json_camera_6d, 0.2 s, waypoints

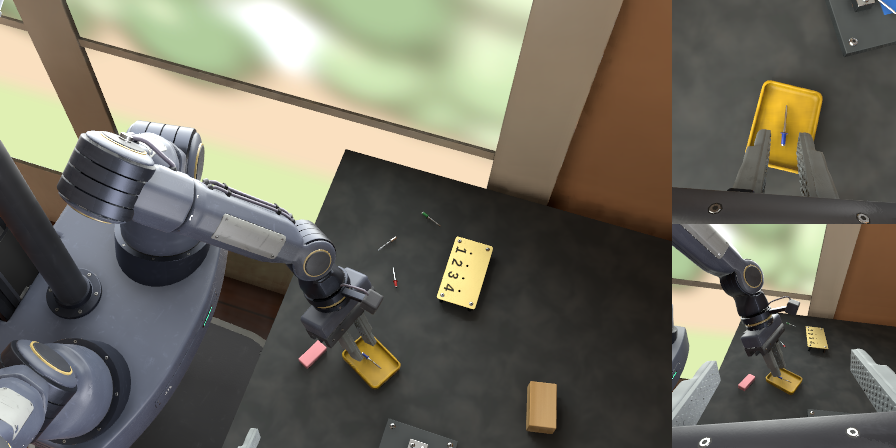R -47 275 1092, 32 -67 67, 94 13 -32, 110. L 40 188 1398, 37 68 63, -63 68 -37, 22. Camera 1353, -2 -49 -87
{"right": {"position": [-0.047, 0.275, 1.092], "rotation": [-0.126, -0.730, -0.672, 0.939, 0.131, -0.318], "gripper": 0.110}, "left": {"position": [0.040, 0.188, 1.398], "rotation": [0.682, 0.264, -0.682, -0.632, 0.682, -0.367], "gripper": 0.022}}

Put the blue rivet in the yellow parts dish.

{"right": {"position": [-0.046, 0.274, 1.092], "rotation": [-0.127, -0.731, -0.670, 0.939, 0.130, -0.319], "gripper": 0.110}, "left": {"position": [0.040, 0.188, 1.397], "rotation": [0.677, 0.259, -0.689, -0.632, 0.684, -0.365], "gripper": 0.022}}
